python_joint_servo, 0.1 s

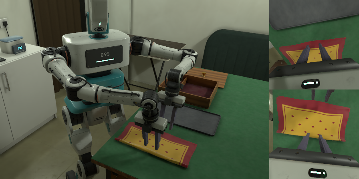R joints 84 0 -85 49 93 -86 -72, 544 39 50, -10 17 -98, 86 51 0, 42. L joints 78 50 -81 109 -97 81 -1, 460 180 51, 10 -17 -98, 86 51 0, 42. Torso joints 291. Base. Camera 1216 -467 766, -76 46 -47, 51 86 3
right.servo_j([1.472, -0.005, -1.487, 0.860, 1.627, -1.504, -1.253])
right.gripper.move(0.042)
left.servo_j([1.358, 0.879, -1.406, 1.905, -1.694, 1.415, -0.024])
left.gripper.move(0.042)
torso.move(0.291)
base.move(0.000, 0.000, 0.000)

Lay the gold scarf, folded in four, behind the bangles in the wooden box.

right.servo_j([1.435, 0.010, -1.496, 0.880, 1.605, -1.474, -1.242])
left.servo_j([1.318, 0.872, -1.425, 1.893, -1.732, 1.377, -0.035])
